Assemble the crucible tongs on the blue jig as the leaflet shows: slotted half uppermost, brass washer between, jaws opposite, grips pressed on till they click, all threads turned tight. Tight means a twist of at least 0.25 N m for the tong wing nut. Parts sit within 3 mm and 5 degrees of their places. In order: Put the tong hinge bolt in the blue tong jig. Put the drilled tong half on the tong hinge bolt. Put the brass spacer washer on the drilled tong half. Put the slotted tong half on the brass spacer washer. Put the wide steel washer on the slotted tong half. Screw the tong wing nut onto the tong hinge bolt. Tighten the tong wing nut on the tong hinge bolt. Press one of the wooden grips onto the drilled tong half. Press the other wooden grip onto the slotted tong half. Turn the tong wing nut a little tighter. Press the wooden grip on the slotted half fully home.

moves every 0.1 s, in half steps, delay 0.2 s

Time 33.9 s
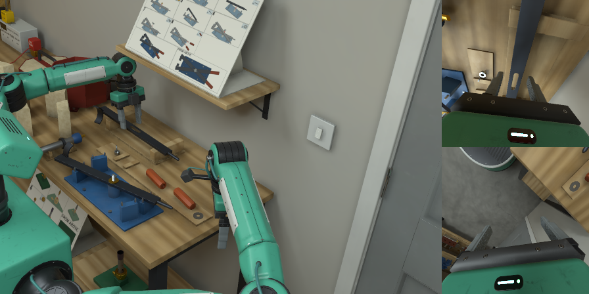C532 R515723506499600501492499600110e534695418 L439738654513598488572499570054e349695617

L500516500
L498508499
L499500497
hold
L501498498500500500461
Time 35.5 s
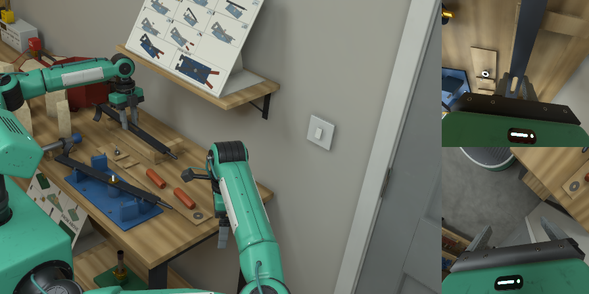C532 R515723506499600501492499600110e534695418 L437738650513599489572498569030e346695617

L492460397502514501500
L498446397501514503500e494478493
L503442401501512503500e503472493
L502450396499512502500e507470492
L498462390497512501500e507476494
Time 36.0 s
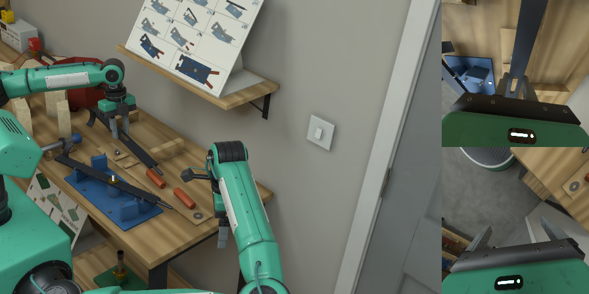C532 R514723506499600501492499600110e534695418 L434732625511599490579497561030e337692615

L494474389496510500500e506484496
L494482391496510500500e508488496
L493492399496510499500e510490497
L493500410496508499500e509492499
L493510438496506499500e508498501
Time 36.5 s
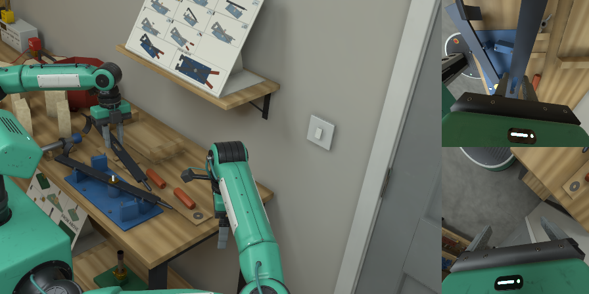C532 R515723506499600501492499600110e534695418 L433725596509599488585499553030e337687613

L495516466e506504502
L499514487e506506502
L500508496e506506502
L499502497e504504501
L499498497e504502501
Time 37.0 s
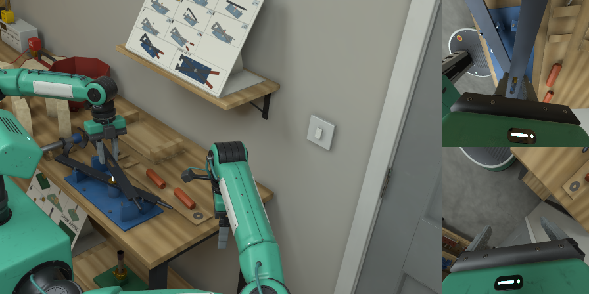C532 R515723506499600501492499600110e534695418 L432729582510599486587499549030e338687614

L499496497e504502501
Le504498500
L498494499
hold
hold
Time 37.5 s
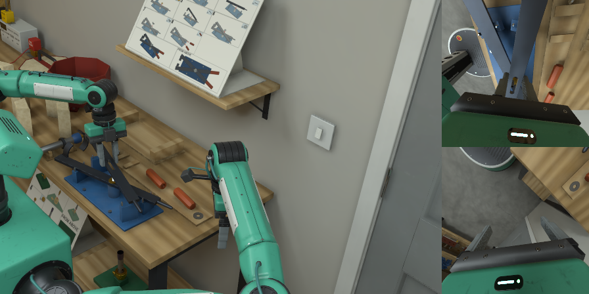C532 R515723506499600501492499600110e534695418 L432731582510598486587499550030e338688614

L497494497
L495496496497500501500
L495498496
L497500497
L499502497
L499502497
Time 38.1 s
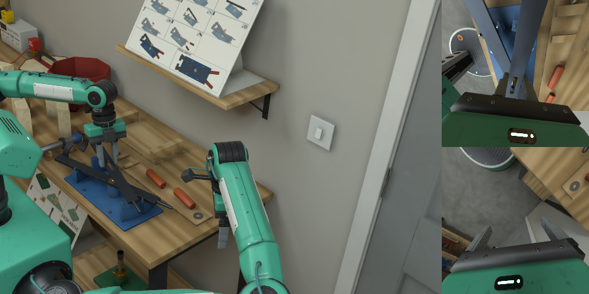C532 R515723506499600501492499600110e534695418 L432731582509598484587500549030e337688614

L498502499
L498502499
L498504499
L499504497
L499502497
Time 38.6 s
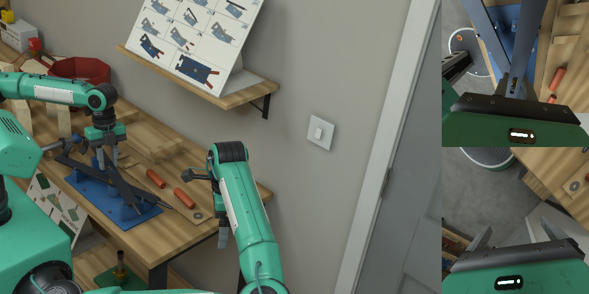C532 R515723506499600501492499600110e534695418 L432734582509598484587500549030e337689614

L498502499
L498502499
L498502499
L499502497
L499502497
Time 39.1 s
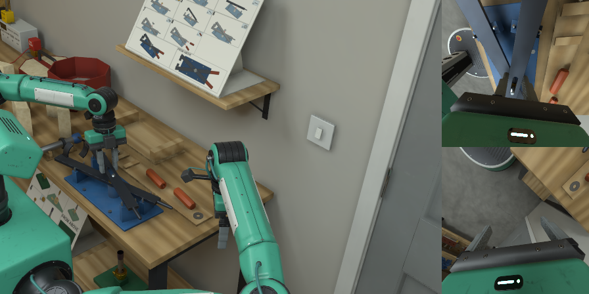C532 R515723506499600501492499600110e534695418 L432737582509598484587500549030e337691615

L499500497
L496498499
L498492499
hold
hold
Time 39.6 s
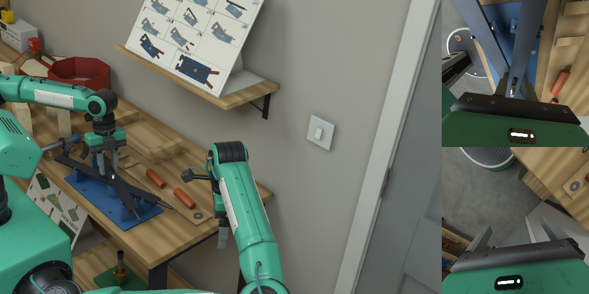C532 R515723506499600501492499600110e534695418 L432738582509598485587500549030e337691615

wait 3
L499498497500500500516
hold
hold
L498500499
hold
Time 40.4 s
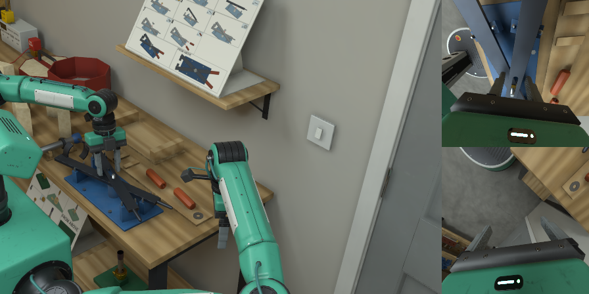C532 R514723506499600501492499600110e534695418 L432738582509598484587500549046e337691615

L498486499
L501468498
L515458493502498501500
L533460487501494503500
L560470477502488505500e576462492
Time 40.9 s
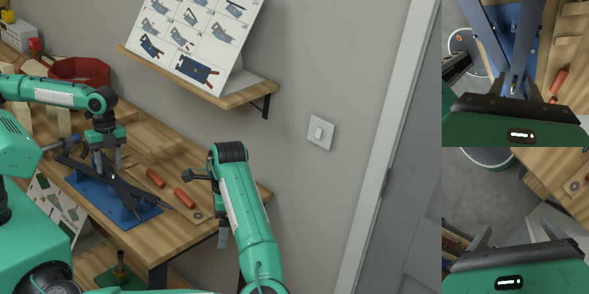C532 R515723506499600501492499600110e534695418 L432735582509598484587500549046e338690615

L584482469504482506500e601458486
L602492461504480506500e618462480
L607500459504478506500e623470473
L609508460507476505500e625476468
L606512461507476505500e622482460
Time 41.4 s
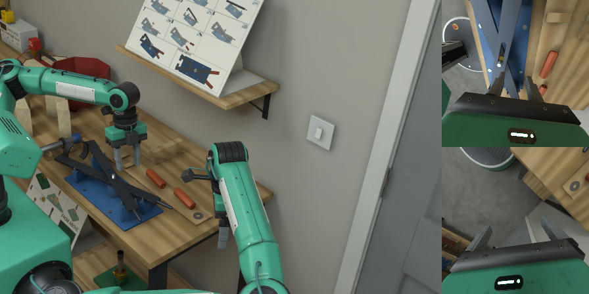C532 R515723506499600501492499600110e534695418 L450729576506599488580503560046e359681612

L606518461507478505500e620488453
L606522461507478503500e618496448
L606528456507476503500e615504443
L598532453507478503500e609510438
L583540454508480501500e592516442
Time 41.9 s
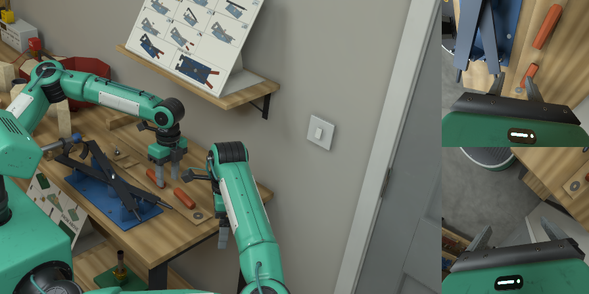C532 R515723506499600501492499600110e534695418 L480733565502600494565503576046e391676600

L561544461506484500500e571522454
L537542475503490499500e547524473
L517536489e526520488
L503526497501498498500
L498516499
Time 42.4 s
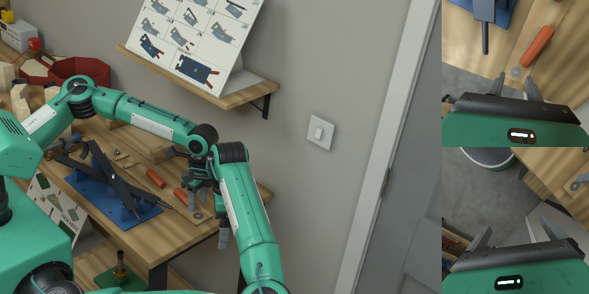C532 R515723505499600501492499600110e534695418 L500744554500600500552500585046e413680587

L496508499
L496506499
hold
L497500501
L497500501
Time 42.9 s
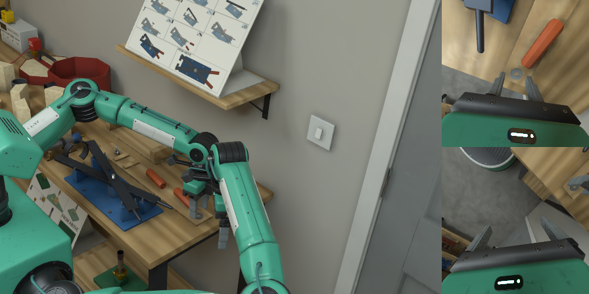C532 R515723505499600501492499600110e534695418 L501748553500600500551500586046e414682587

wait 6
L497498501
hold
hold
L497506503
L497514503
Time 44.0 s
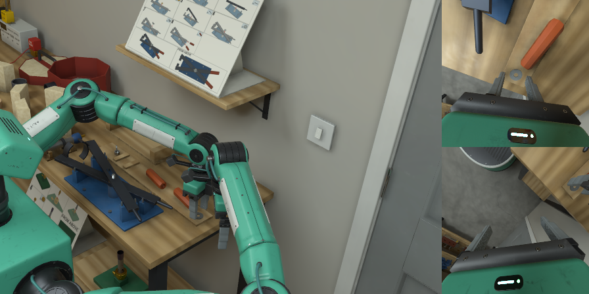C532 R515723505499600501492499600110e534695418 L501749554501600500551500586046e414682587

L497514503
L497508501
hold
L496500499500500500474
hold
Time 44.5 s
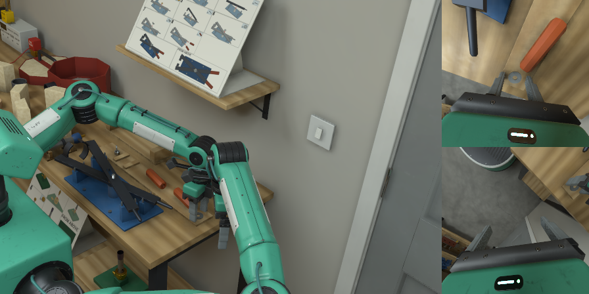C532 R515723505499600501492499600110e534695418 L501752554501600500551500586046e414683588

hold
hold
hold
hold
hold
hold
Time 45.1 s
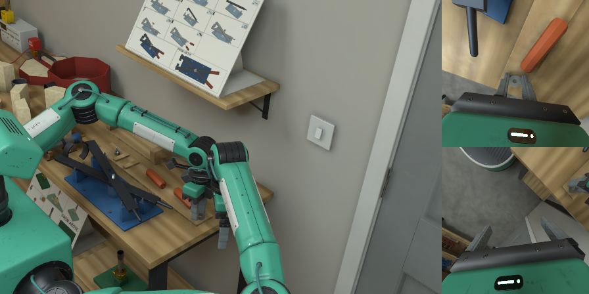C532 R515723505499600501492499600110e534695418 L501752554500600500551500586027e414684588

L497494501
L497480501500500500490
L493460502500496500500
L478442509500480500500e478468502
L457432518500462500500e457456512
L430434527501444498500e433448524
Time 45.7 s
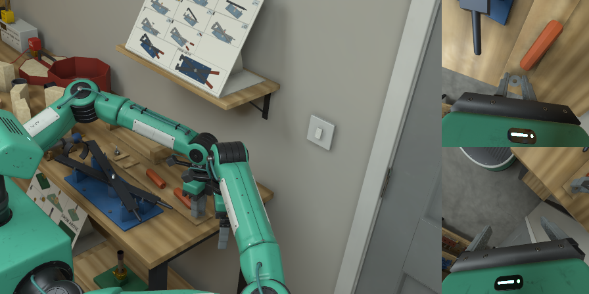C532 R515723505499600501492499600110e534695418 L501748554500600500550500586027e414682588

L408442534498430499500e413448532
L392454537498422499500e400450533
L384466536499422502500e395456529
L379476532499422502500e390462525
L378480529499422502500e388468520
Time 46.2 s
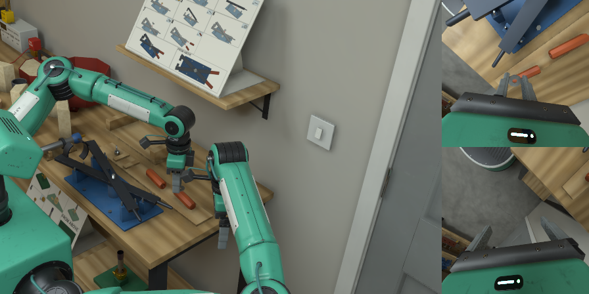C532 R515723506499600501492499600110e534695418 L482733562502600500499500600027e393668594

L378480529499422502500e384472514
L383482527499424502500e388478507
L397488524499434502500e401486503
L418496521499446502500e420494502
L446508514499464502500
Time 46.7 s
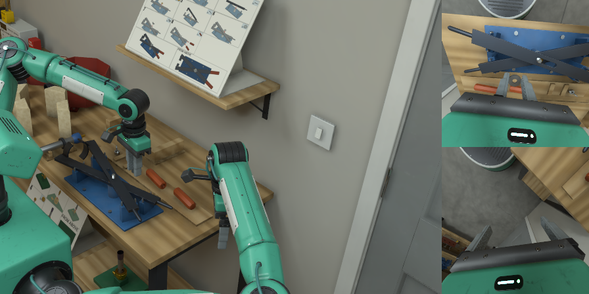C532 R515723505499600501492499600110e534695418 L450727570501600500433501574027e362659599

L469518508499480502500
L487518501
L494514498
L498508499
L498504499
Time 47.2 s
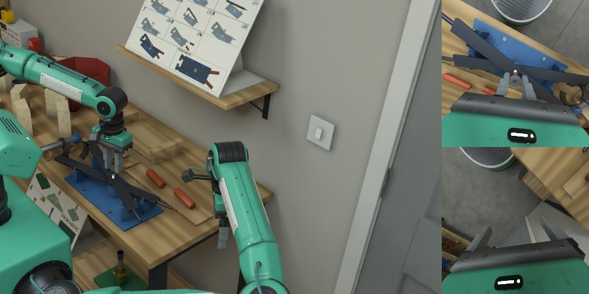C532 R515723506499600501492499600110e534695418 L437730573500600500414501551027e349659600

L498502499
L498502499
hold
hold
hold
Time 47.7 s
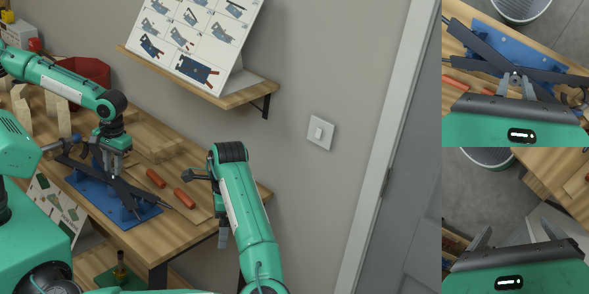C532 R515723506499600501492499600110e534695418 L437731573500600500414500551027e349659600

hold
hold
L501500498
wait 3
L495498496
L495500492
L493500489
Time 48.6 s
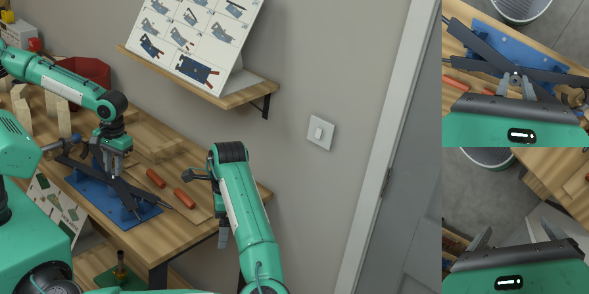C532 R515723506499600501492499600110e534695418 L437732573500600500414500551027e349659600

L493500489
L496504494
L499508497
L498508499
L498508499
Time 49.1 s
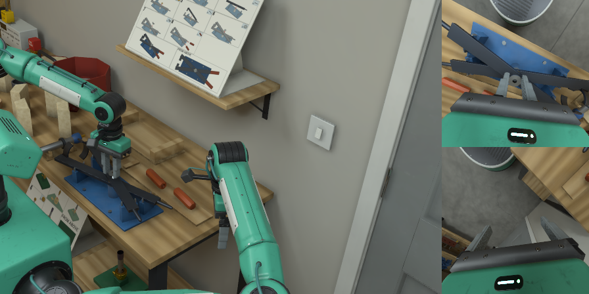C532 R515723506499600501492499600110e534695418 L436733571500600500414500551027e349659600

L498508499
L498498499
hold
hold
hold
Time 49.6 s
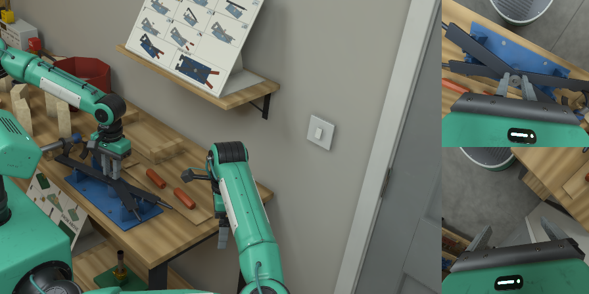C532 R515723506499600501492499600110e534695418 L436733571500600500414500551027e350660600

hold
hold
L497494501499500502500
L496490500
L496490499499500502500
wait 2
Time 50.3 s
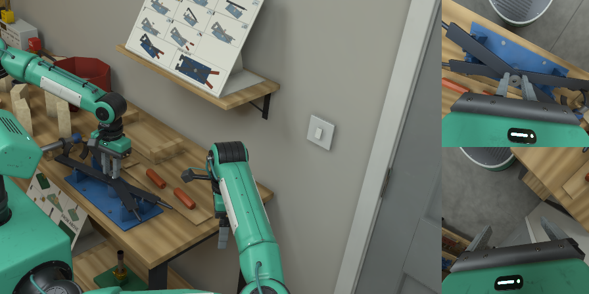C532 R515723506499600501492499600110e534695418 L436732571499600499414500551027e349660600

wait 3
L500500500502500501500
L499504502
L500506500
L498508499
L498508499
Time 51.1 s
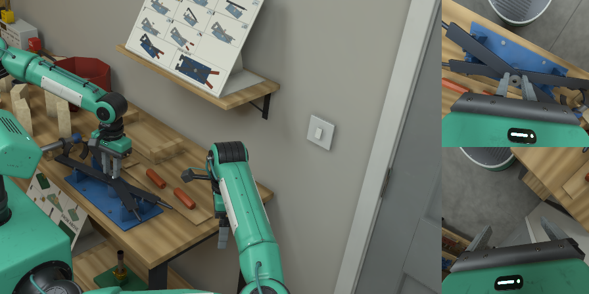C532 R515723506499600501492499600110e534695418 L436733572498600500414499551027e350659600

L498506499
L498506499
L498508499
L498508499
L498504499
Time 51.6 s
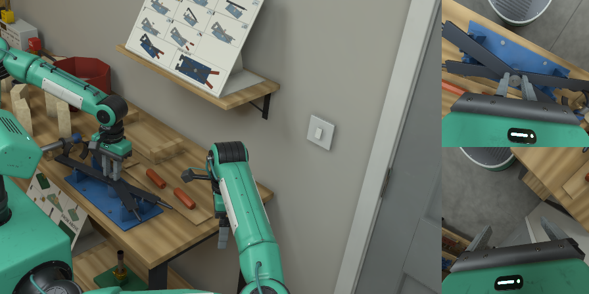C532 R515723506499600501492499600110e534695418 L436735572498600500414499551027e351660601

hold
L498500499
hold
hold
L498500499502500501513
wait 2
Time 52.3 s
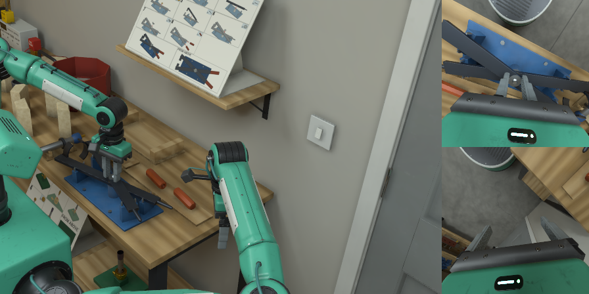C532 R515723506499600501492499600110e534695418 L436736572499600500414499551027e351661601

hold
L498492499
L499478502500498500500
L500468513501494498500
L500466530501488498500e484494496
L499474555500480500514e485500499
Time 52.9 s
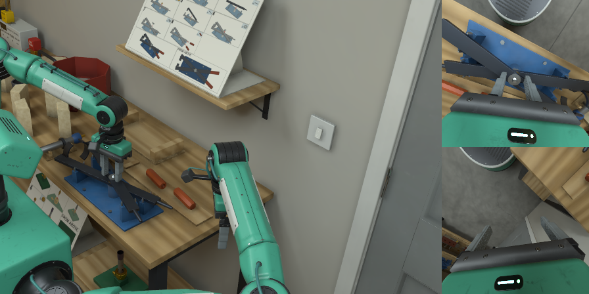C532 R515723506499600501492499600110e534695418 L436734572498600500414498551040e351660601

L500486579500470500500e485508505
L500492598501464498500e484520513
L497494606503460499500e485536524
L493502610502458501500e488540526
L490514612503458499500e490544526
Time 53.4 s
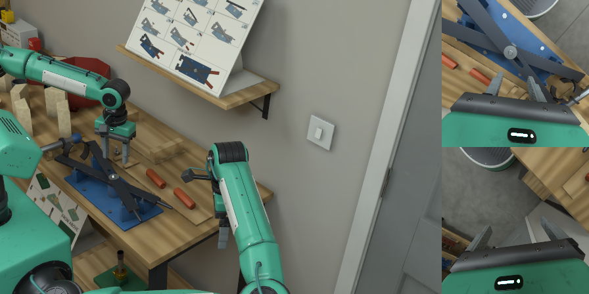C532 R515723506499600501492499600110e534695418 L437729589499600500405499531054e345661601

L487526608503458499500e490550528
L483534603501456498500e490548526
L483538592501460496500e491550524
L484542571503468497500e492546521
L487540546503478499500
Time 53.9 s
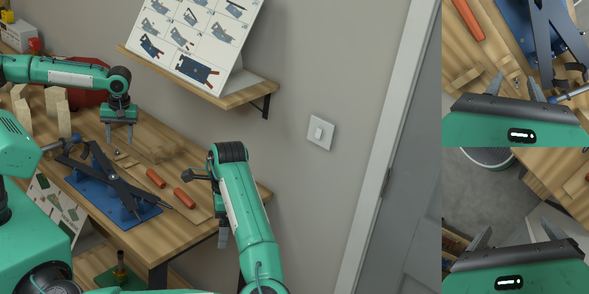C532 R515723506499600501492499600110e534695418 L434733618500600500400500491054e342673608

L493536523500488500500
L497526507
L498516499
L499506497
hold
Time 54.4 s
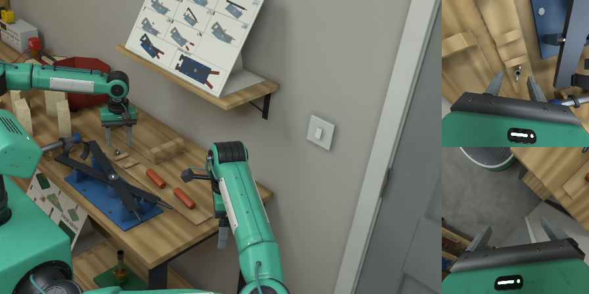C532 R515723506499600501492499600110e534695418 L432744630500600500404500474054e340682612

hold
L498500499
hold
hold
hold
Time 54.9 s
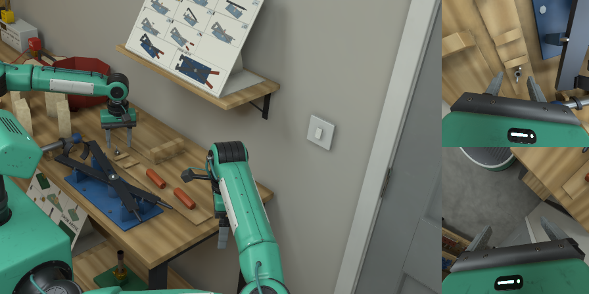C532 R515723506499600501492499600110e534695418 L432745630501600500403501474054e340682612

L501508498
L503520499
L503526499
L500522500501500498500
L498514499
L499506497
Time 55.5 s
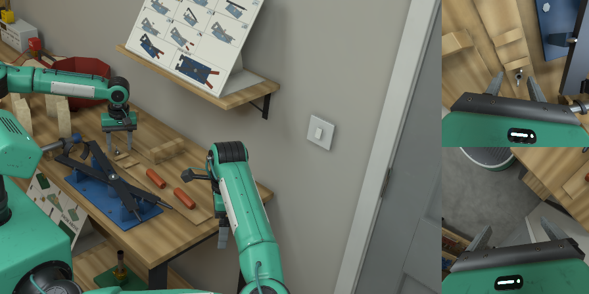C532 R515723506499600501492499600110e534695418 L432749630500600500403501474054e341684613

hold
hold
L498498499500500500460
L498498499500500500460
L498498499500500500467
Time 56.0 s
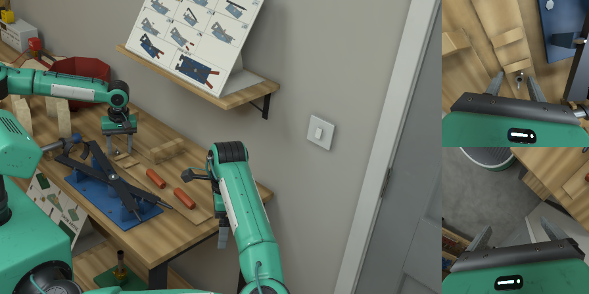C532 R515723506499600501492499600110e534695418 L432751630501600501403501474054e340685613

hold
L499496497
L499484497
L500468494e507482494
L504456478
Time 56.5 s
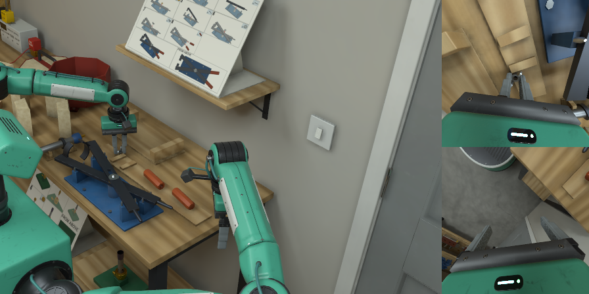C532 R515723506499600501492499600110e534695418 L432751630501600501403501474017e340685613

L508450460
L516452435
L521454416
L520454405e523464485
L518452400e522460482
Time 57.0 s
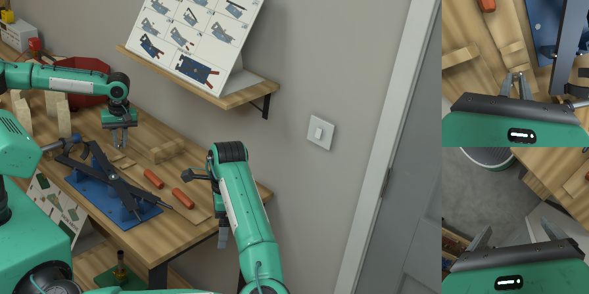C532 R514723506499600501492499600110e534695418 L434740622501600501403502474017e341679611

L509456395e520462482
L502464392e517466483
L499472393e517468483
L497476399
L495484415
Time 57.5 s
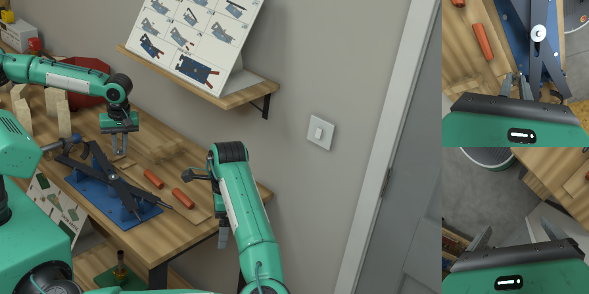C532 R515723506499600501492499600110e534695418 L438729595501600501403501474017e345669606

L495494434
L495508456
L496516477
L499516491
L499512497
